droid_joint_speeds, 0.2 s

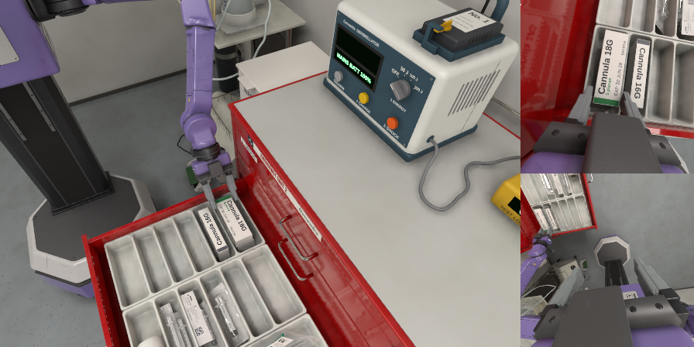R joints 137 13 83 77 86 131 -162, 419 0 1186, 0 0 -100, 0 -100 0, 94. L joints 108 69 23 104 -152 -24 93, 491 421 659, 55 0 -83, -1 -100 -1, 52. Torso joints 670. Camera 1047 257 1436, -58 29 -76, 46 89 -2

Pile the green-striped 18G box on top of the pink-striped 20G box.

[0.00, 0.00, 0.00, 0.00, 0.00, 0.00, 0.00, 0.00, 1.05, 0.08, -0.72, 0.38, 0.67, -0.15, -0.53, 0.45, 0.000]
